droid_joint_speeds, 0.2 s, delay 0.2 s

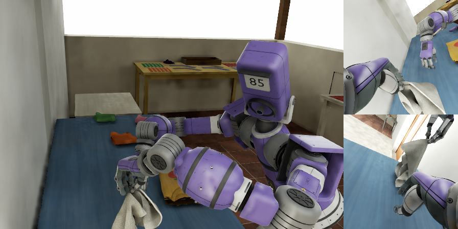R joints 95 46 -58 108 83 -71 -10, 506 -87 932, 0 0 -100, 42 91 0, 32, tips 15 23 124, 21 70 126, 4 70 125, -12 71 121. L joints 128 50 -80 90 111 -60 -21, 580 117 1082, 10 -18 -98, -48 85 -21, 0, tips 15 -44 123, 20 -57 126, 4 -53 124, -13 -49 122. Torso joints 372. Base. Camera 696 855 1560, -27 -91 -32, -96 27 5

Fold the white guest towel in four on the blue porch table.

[0.00, 0.00, 0.00, 0.00, 0.00, 0.00, 0.00, 0.67, 0.000, 0.000, 0.000, 0.000, 0.000, 0.000, 0.000, 0.000, 0.000, 0.000, 0.000, 0.000, 0.00, 0.00, 0.00, 0.00, 0.00, 0.00, 0.00, 1.00, 0.000, 0.000, 0.000, 0.000, 0.000, 0.000, 0.000, 0.000, 0.000, 0.000, 0.000, 0.000, 0.000, 0.000, 0.000, 0.00]
